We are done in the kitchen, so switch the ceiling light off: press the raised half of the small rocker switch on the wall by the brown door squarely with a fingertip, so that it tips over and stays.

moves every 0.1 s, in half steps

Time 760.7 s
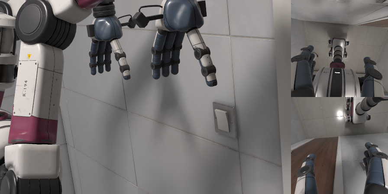C514 R514549479500600500447500585126t500425645i523574647m500574647r477574647e445520505 L470561570500600500553500415126t500576645i523426647m500426647r477426647e397522597

hold
Lt500492504i500504502m500504502r500504502
Lt500462511i500514506m500514506r500514506
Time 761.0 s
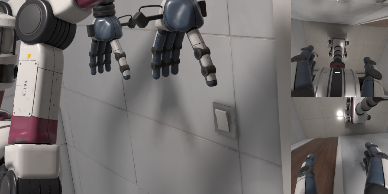C514 R514549479500600500447500585126t500425645i523574647m500574647r477574647e445520505 L470561570500600500553500415126t500575645i523427647m500427647r477427647e397522597

Lt500429507i500537510m500537510r500537510
Lt500404490i500558507m500558507r500558507
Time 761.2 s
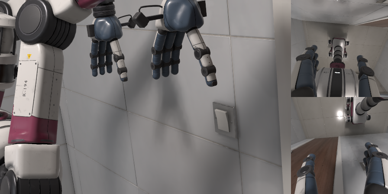C514 R514549479500600500447500585126t500425645i523574647m500574647r477574647e445520505 L470561570500600500553500415090t500548654i523439652m500439652r477439652e397522597

Lt500413476i500546504m500546504r500546504
Li500527500m500527500r500527500
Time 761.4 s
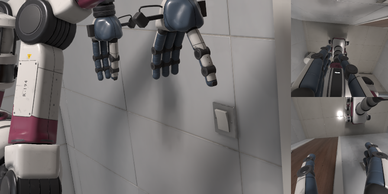C514 R514549479500600500447500585126t500425645i523574647m500574647r477574647e445520505 L470561570500600500553500415000t500492649i523475657m500475657r477475657e397522597

Lt500475486
Lt500490494i500509498m500517498r500509498
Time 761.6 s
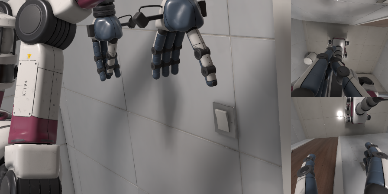C514 R514549479500600500447500585126t500425645i523574647m500574647r477574647e445520505 L470561570500600500553500415000t500479643i523483656m500469658r477483656e397522597

Lt500496496i500511490m500526489r500511490
Lt500510501i500509474m500524473r500509474
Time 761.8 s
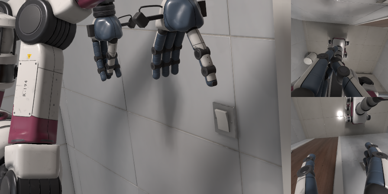C514 R514549479500600500447500585126t500425645i523574647m500574647r477574647e445520505 L470561570500600500553500415000t500482644i523491654m500472657r477491654e397522597

Lt500516500i500500459m500520457r500500459
Lt500519500i500493464m500514460r500493464
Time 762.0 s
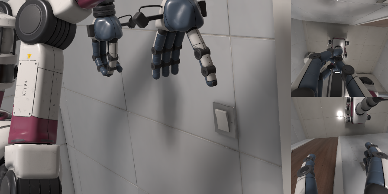C514 R514549479500600500447500585126t500425645i523574647m500574647r477574647e445520505 L470561570500600500553500415000t500483641i523498631m500472645r477498631e397522597

Li500492481m500514468r500492481
Li500495495r500495495
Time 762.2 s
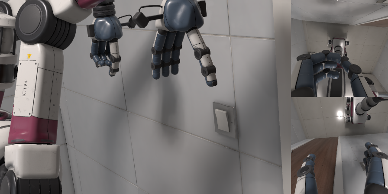C514 R514549479500600500447500585126t500425645i523574647m500574647r477574647e445520505 L470561570500600500553500415000t500497645i523492612m500488616r477492612e397522597

Lt500505500i500497497r500497497
Lt500501499m500500496
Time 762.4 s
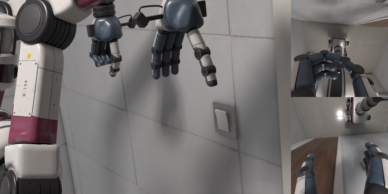C514 R514549479500600500447500585126t500425645i523574647m500574647r477574647e445520505 L470561570500600500553500415000t500500644i523490611m500487613r477490611e397522597

Li500499497m500501496r500499497e507506513
Lt500500501e517516529
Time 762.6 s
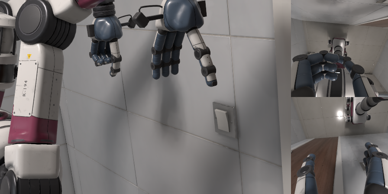C514 R514549479500600500447500585126t500425645i523574647m500574647r477574647e445520505 L469561570500600500553500415000t500501644i523489609m500487610r477489609e398522598

Le526524539
Lm500501499e530528542
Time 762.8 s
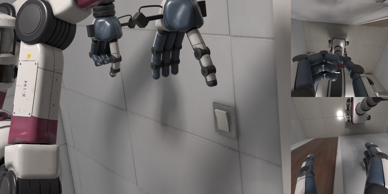C514 R514549479500600500447500585126t500425645i523574647m500574647r477574647e445521505 L469561570500600500553500415000t500501645i523489608m500488609r477489608e400524602

Lt500499500e532530540
L501502498502502500500t500499500m500501499e530528530
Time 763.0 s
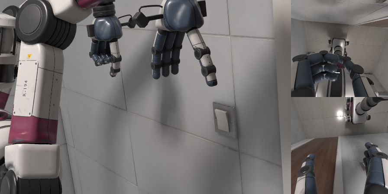C514 R514549479500600500447500585126t500425645i523574647m500574647r477574647e445520505 L470561570500600500553500415000t500501645i523489608m500488609r477489608e403528607

L508506492509510496500e520514508
L517512486514520491500e512502489
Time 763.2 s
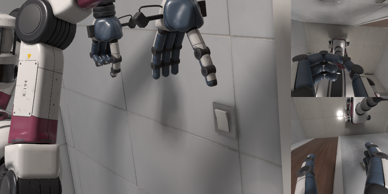C514 R514549479500600500447500585126t500425645i523574647m500574647r477574647e445520505 L470561570501600503550501414000t500500645i523489608m500488608r477489608e406529608

L523518476520526487500e511496477
L531524472522528487500
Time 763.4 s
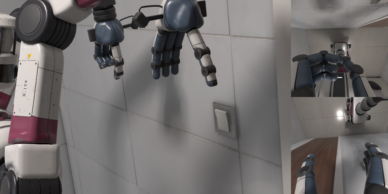C514 R514549479500600500447500585126t500425645i523574647m500574647r477574647e445520505 L473563568506599509542505410000t500500645i523489608m500488608r477489608e407529606

L538530469522528487500
L542532468522528487500
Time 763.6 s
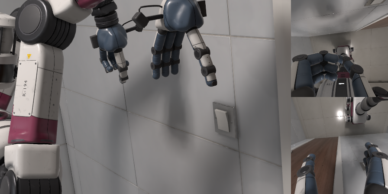C514 R514549479500600500447500585126t500425645i523574647m500574647r477574647e445520505 L477566565512598516533511406000t500500645i523489608m500488608r477489608e409529602

L544532467522526487500
L544532467522526487500e521506468
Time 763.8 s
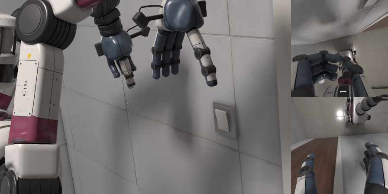C514 R514549479500600500447500585126t500425645i523574647m500574647r477574647e445520505 L482570562518596522525517405000t500500645i523489608m500488608r477489608e411529598

L542532468522528487500e522508472
L544532469522528487500
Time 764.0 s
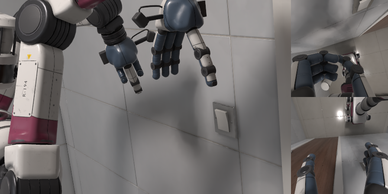C514 R514549479500600500447500585126t500425645i523574647m500574647r477574647e445521505 L486573558525593528516524404000t500500645i523489608m500488608r477489608e413530595

L545532471519528485500
L544532469521528485500
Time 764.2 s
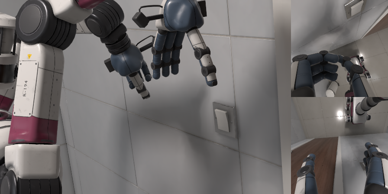C514 R514549479500600500447500585126t500425645i523574647m500574647r477574647e445520505 L491576555532589532508531405000t500500645i523489608m500488608r477489608e415530592

L545532471522528487500
L545530473522528487500e521510477
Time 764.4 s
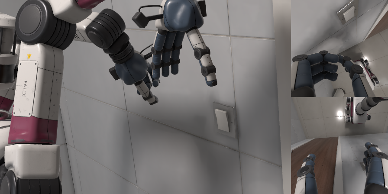C514 R514549479500600500447500585126t500425645i523574647m500574647r477574647e445520505 L496579552540585535500538408000t500500645i523489608m500488608r477489608e417531588

L547532475522528487500
L548532477519528485500
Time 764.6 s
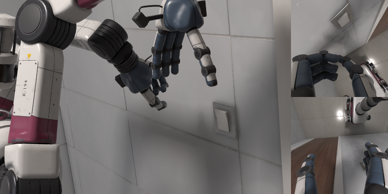C514 R514549479500600500447500585126t500425645i523574647m500574647r477574647e445520505 L501583550547580537492546411000t500500645i523489608m500488608r477489608e420532586

L548530478519528485500
L549528480522528487500
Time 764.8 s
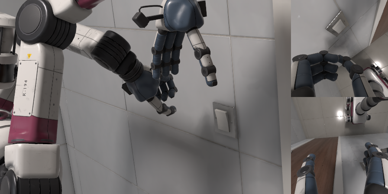C514 R514549479500600500447500585126t500425645i523574647m500574647r477574647e445520505 L507586547555575538486553416000t500500645i523489608m500488608r477489608e421533584

L552528484522528487500
L555526487522528487500e520518489
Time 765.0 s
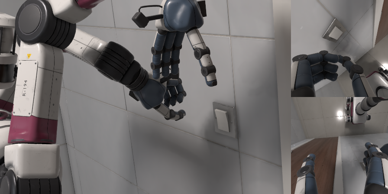C514 R514549479500600500447500585126t500425645i523574647m500574647r477574647e445520505 L512589545562569538480560423000t500500645i523489608m500488608r477489608e423535581

L554524494521528485500
L549520501521528485500
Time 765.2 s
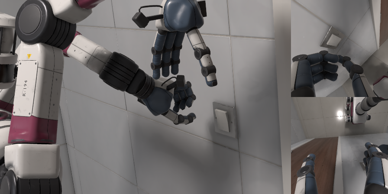C514 R514549479500600500447500585126t500425645i523574647m500574647r477574647e445520505 L518591545569563536476567430000t500500645i523489608m500489608r477489608e425537580

L545516506522528487500
L539510509520526487500
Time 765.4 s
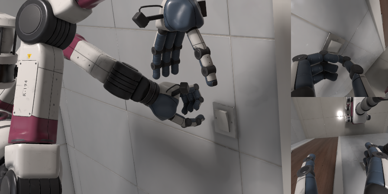C514 R514549479500600500447500585126t500425645i523574647m500574647r477574647e445520505 L523593545575557534472574438000t500500645i523489608m500489608r477489608e426537580

L531506511514520491500
L521504512509514494500
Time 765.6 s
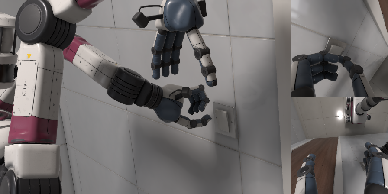C514 R514549479500600500447500585126t500425645i523574647m500574647r477574647e445520505 L527593546580552531471578445000t500500645i523489608m500489608r477489608e426538581

hold
L502500501501502498500
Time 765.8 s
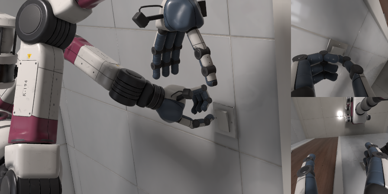C514 R514549479500600500447500585126t500425645i523574647m500574647r477574647e445520505 L528594547581550529470579447000t500500645i523489608m500489608r477489608e426538581

hold
hold
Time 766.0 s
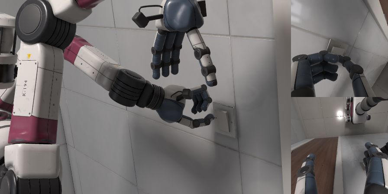C514 R514549479500600500447500585126t500425645i523574647m500574647r477574647e445520505 L528593547582550530470580447000t500500645i523489608m500489608r477489608e426538581

hold
L503500503
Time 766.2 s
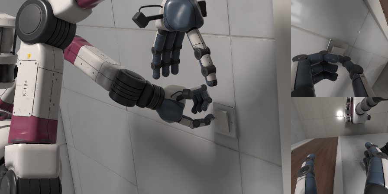C514 R514549479500600500447500585126t500425645i523574647m500574647r477574647e445520505 L528593547582550530470580447000t500500645i523489608m500489608r477489608e426538581

L505500505
L508500506e506508509
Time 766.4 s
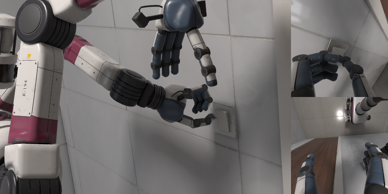C514 R514549479500600500447500585126t500425645i523574647m500574647r477574647e445520505 L529593547582550530470580447000t500500645i523489608m500489608r477489608e427538581

L508500508
L510498508
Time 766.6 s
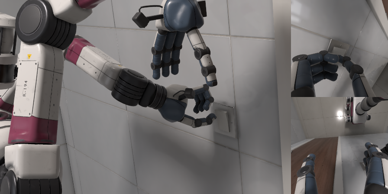C514 R514549479500600500447500585126t500425645i523574647m500574647r477574647e445520505 L530594548582550530470580447000t500500645i523489608m500489608r477489608e427539583

L510498508
L510500506
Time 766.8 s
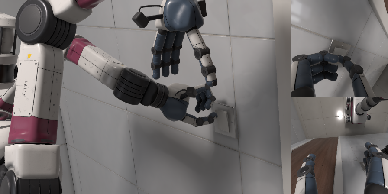C514 R514549479500600500447500585126t500425645i523574647m500574647r477574647e445520505 L531593549582550530470580447000t500500645i523489608m500489608r477489608e428539583

L510500506
L510500506
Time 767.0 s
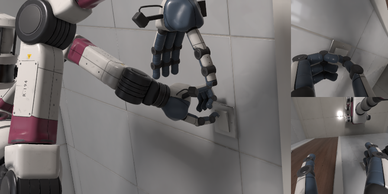C514 R514549479500600500447500585126t500425645i523574647m500574647r477574647e445520505 L532593550582550530470580447000t500500645i523489608m500489608r477489608e428540583

L510500506
L510500506
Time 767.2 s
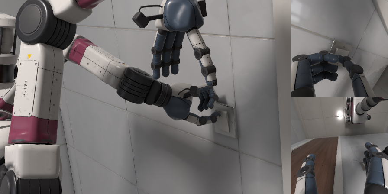C514 R514549479500600500447500585126t500425645i523574647m500574647r477574647e445520505 L533593550582550530470580447000t500500645i523489608m500489608r477489608e428540583

L510500506
L510500506
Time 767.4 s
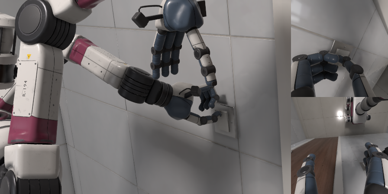C514 R513549479500600500447500585126t500425645i523574647m500574647r477574647e445520505 L533593551582550529470580447000t500500645i523489608m500489608r477489608e429541583

L512500509
L517500510
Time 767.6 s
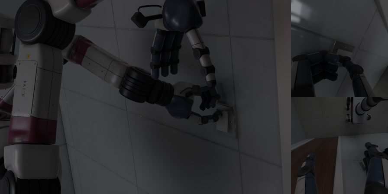C514 R513549479500600500447500585126t500425645i523574647m500574647r477574647e445520505 L534593551582550529470580447000t500500644i523489608m500489608r477489608e429541583

L516502509
L502500501t500500501
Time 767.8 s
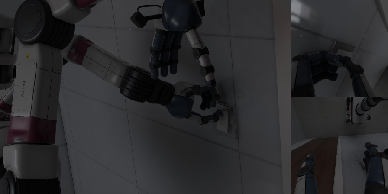C514 R513549479500600500447500585126t500425645i523574647m500574647r477574647e445520505 L534593551581550529470580447000t500501645i523489608m500489608r477489608e429541583

hold
hold
